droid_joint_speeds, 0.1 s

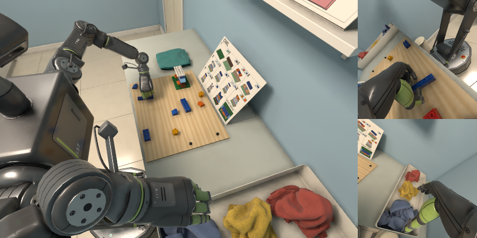R joints 3 124 27 128 -74 64 -128, 370 -261 414, 0 0 -100, 100 0 0, 96, tips 15 -12 123, 21 106 124, 4 106 125, -13 107 122, -28 104 102. L joints 39 89 -75 92 131 -61 -113, 280 439 27, 0 0 -100, 2 100 0, 13, tips 17 -27 106, 18 -67 108, 6 -43 75, -10 -40 66, -21 -39 60. Torso joints 436. Base. Camera 377 -349 820, 7 59 -80, 99 -16 -3

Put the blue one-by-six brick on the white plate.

[0.00, 0.00, 0.00, 0.00, 0.00, 0.00, 0.00, 0.00, 0.000, 0.000, 0.000, 0.000, 0.000, 0.000, 0.000, 0.000, 0.000, 0.000, 0.000, 0.000, 0.000, 0.000, 0.000, -0.04, -0.06, -0.03, -0.06, 0.01, 0.05, -0.06, 0.87, 0.000, 0.000, 0.000, 0.000, 0.000, 0.000, 0.000, 0.000, 0.000, 0.000, 0.000, 0.000, 0.000, 0.000, 0.000, 0.000, 0.000, 0.000, 0.00]
